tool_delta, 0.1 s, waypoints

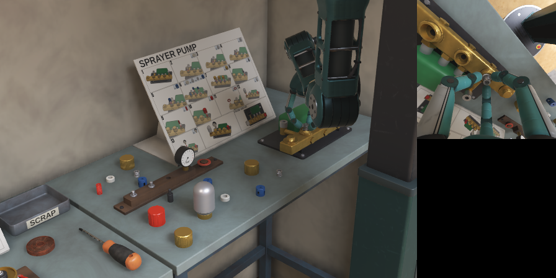R 247 626 1380, 0 100 0, -52 0 -85, 22, tips 0 -19 152, 16 9 152, -17 10 152. Base. Camera 707, -1 44 90, 100 3 0

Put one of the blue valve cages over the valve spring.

R497504477501500499507t500494500i505503500m495503500
